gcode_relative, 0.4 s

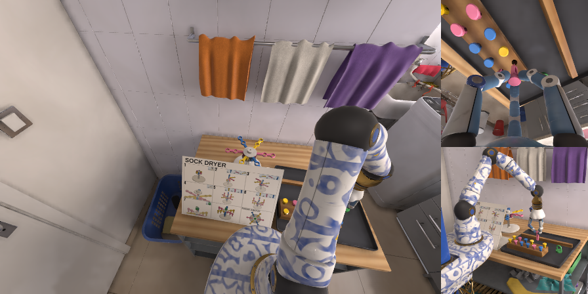R 381 -262 135, 1 1 -100, 39 -92 0, 19, tips 0 -17 146, 15 8 146, -15 9 146. Base. Camera 17 163 798, 66 11 -74, 17 -99 0

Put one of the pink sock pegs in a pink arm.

G91 G1 X45.6 Y71.2 Z29.3 A0.0 B0.5 C0.0 S4.0
